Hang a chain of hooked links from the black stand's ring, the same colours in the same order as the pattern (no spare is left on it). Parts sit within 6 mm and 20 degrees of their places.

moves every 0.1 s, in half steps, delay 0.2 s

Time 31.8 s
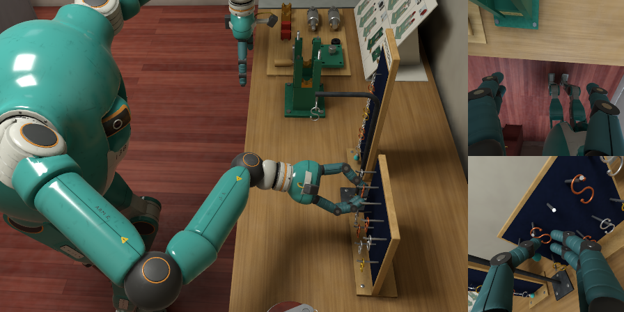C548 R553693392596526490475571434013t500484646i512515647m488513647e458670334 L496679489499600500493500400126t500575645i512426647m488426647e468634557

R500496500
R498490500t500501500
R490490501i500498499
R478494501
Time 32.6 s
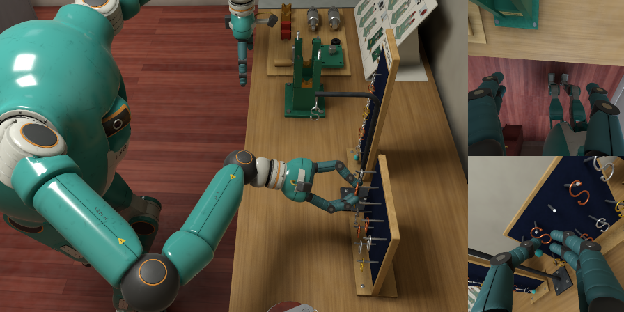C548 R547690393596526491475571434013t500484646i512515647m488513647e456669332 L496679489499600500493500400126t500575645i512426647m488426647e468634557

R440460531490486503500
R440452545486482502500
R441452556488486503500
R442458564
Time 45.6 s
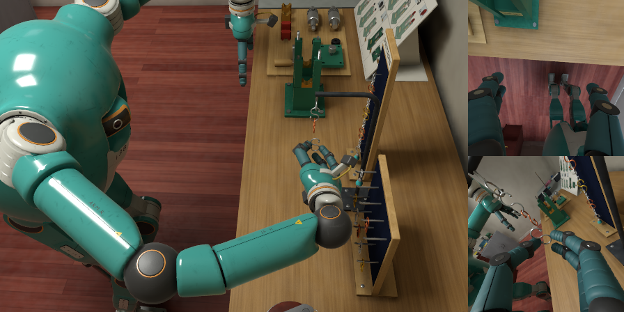C548 R532680412501524597576563484014t500484645i512515647m488516647e460662334 L496679489499600500493500400126t500575645i512426647m488426647e468634557

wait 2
R493500509502502502500
R486498520
R483498524502502500500e491496489
R483498524
R487500525
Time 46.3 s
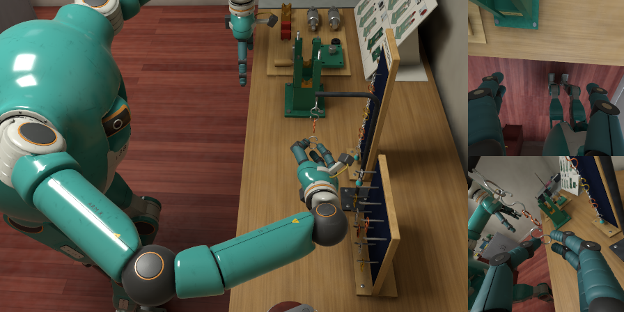C548 R529680415502523597575564483014t500484645i512515647m488516647e458662332 L496679489499600500493500400126t500575645i512426647m488426647e468634557

R495500526
R502500520
R507498513
R512498503
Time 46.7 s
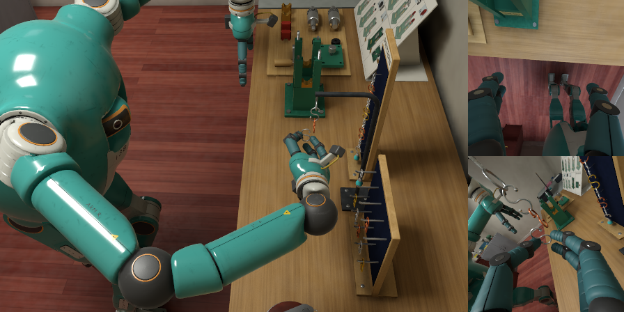C548 R528680421502523597575564483014t500484645i512515647m488516647e459662333 L496679489499600500493500400126t500575645i512426647m488426647e468634557

R512500499
R510502499
R510504499
R508506499
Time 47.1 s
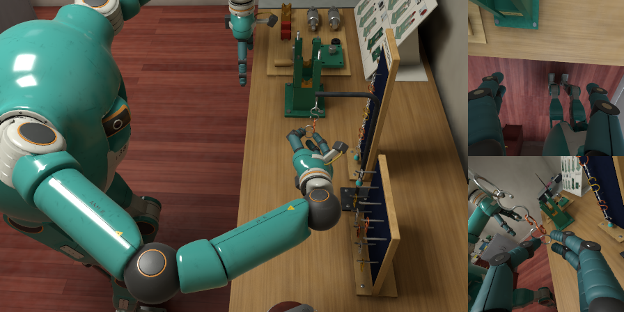C548 R530680421502523597575564483014t500484645i512515647m488516647e460662334 L496679489499600500493500400126t500575645i512426647m488426647e468634557

R508508499
R506510499
R502510500
R500508500
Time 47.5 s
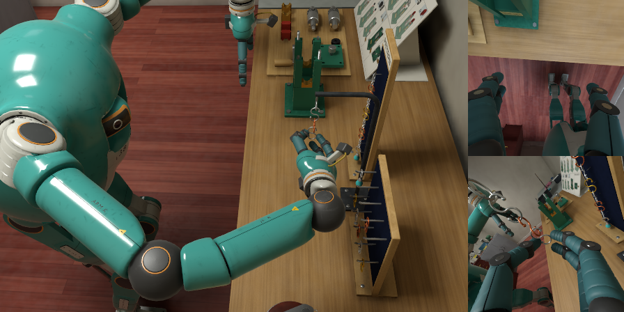C548 R532681421502523597575564483014t500484645i512515647m488516647e461663336 L496679489499600500493500400126t500575645i512426647m488426647e468634557

R500506500
hold
hold
hold
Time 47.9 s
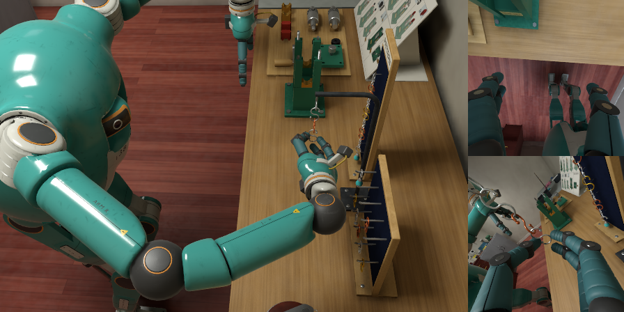C548 R532683421502523597575564483014t500484645i512515647m488516647e461664336 L496679489499600500493500400126t500575645i512426647m488426647e468634557

Ri500499500
Rt500501500i500499500
Rt500498500i500502500m500502500
Rt500497500i500503500m500503500
Rt500495500i500504500m500505500
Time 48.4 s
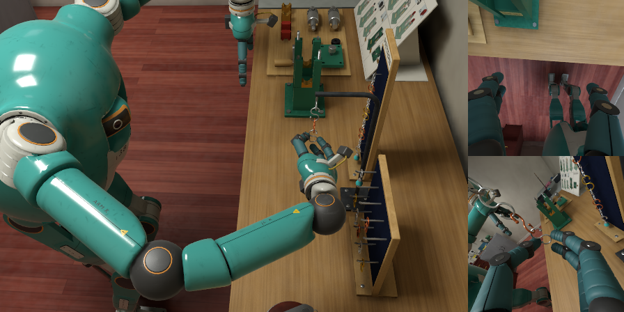C548 R532683421502523597575564483015t500484645i512515647m488516647e461664336 L496679489499600500493500400126t500575645i512426647m488426647e468634557

Ri500505500
hold
hold
hold
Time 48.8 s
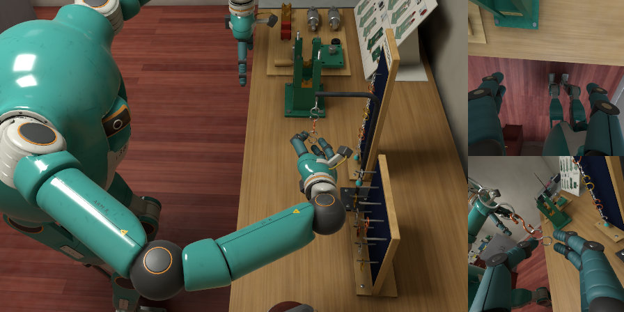C548 R532683421502523597575564483024t500479645i512520647m488520647e461664336 L496679489499600500493500400126t500575645i512426647m488426647e468634557

hold
hold
R499500492t500501500i500498500m500499500
R498500482
R498502466500502500500
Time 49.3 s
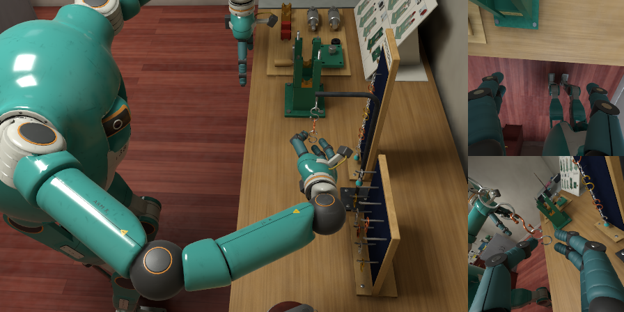C548 R532683420502523597575564483025t500479645i512521647m488521647e461664336 L496679490499600500493500400126t500575645i512426647m488426647e468634557

R497504455500506500500m500499500
R498512462500516502500
R503520476500526502500
R504524486500530500500e462500463
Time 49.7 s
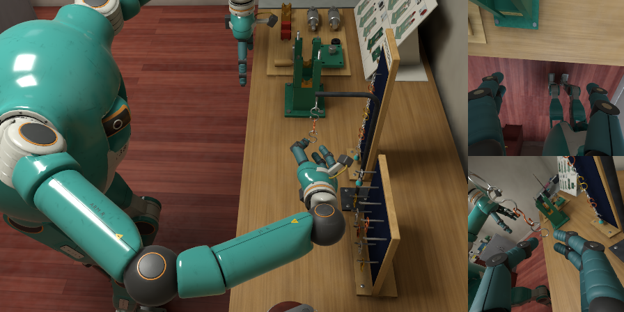C548 R532684413506523597574564480023t500480645i512519647m488520647e457664331 L496679489499600500493500400126t500575645i512426647m488426647e468634557

R505524489500532500500
R505524491500534500500
R505524491500534500500
R505524493500534502500
